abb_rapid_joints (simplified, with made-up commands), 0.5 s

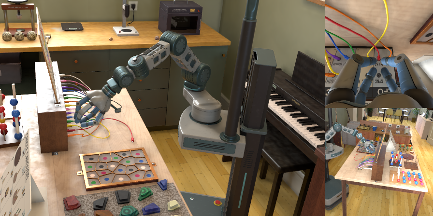R joints 62 -118 38 81 19 19 -32, 576 300 107, 61 33 -72, 11 86 49, 24, tips 0 -22 157, 22 0 157, 0 21 157, -21 0 157. Torso joints 553. Base. Camera 37 1670 925, 12 -88 -45, -98 -17 7
MoveAbsJ [62.2,-117.5,38.0,80.8,19.3,19.2,-31.6], v10, fine, tool0;
g_MoveTo 23.9;
Set_thumb [0.0,-21.8,157.4];
Set_index [22.2,0.0,157.2];
Set_middle [0.0,21.1,157.3];
Set_ring [-21.1,0.0,157.2];
Set_torso [553.4];
Set_base [0.0,0.0,0.0];

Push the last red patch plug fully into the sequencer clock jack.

MoveAbsJ [67.8,-115.8,24.3,94.0,1.1,21.0,-44.1], v150, fine, tool0;
g_MoveTo 23.4;
Set_thumb [0.0,-21.6,157.3];
Set_index [21.9,0.0,157.1];
Set_middle [0.0,20.8,157.4];
Set_ring [-21.0,0.0,157.3];
